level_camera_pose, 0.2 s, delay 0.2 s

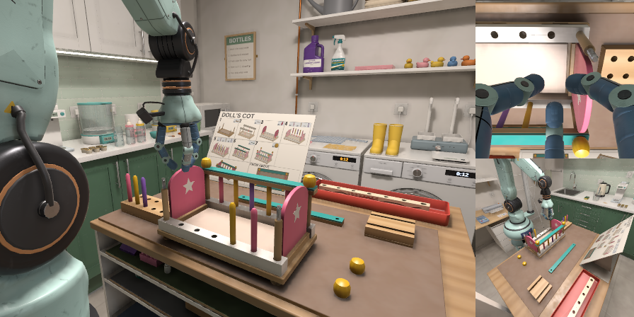R -125 157 591, 1 100 2, -45 -1 89, 24, tips 0 -20 147, 17 10 147, -17 10 147. Base. Camera 354, 0 24 97, 100 1 0
R469539398501600502455499589024t500500500i500500500m500500500 B500500500

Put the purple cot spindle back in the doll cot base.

R447543417500600501455499589024
